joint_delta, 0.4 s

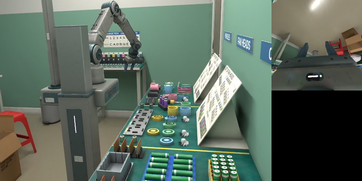R joints 9 44 -12 96 50 43 68, 639 -81 943, 26 34 -90, -84 54 -3, 60. Torso joints 583. Base. Camera -1332 -553 1285, 95 20 -24, 20 -98 -4

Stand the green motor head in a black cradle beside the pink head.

R580552462406427589442500 B500500500
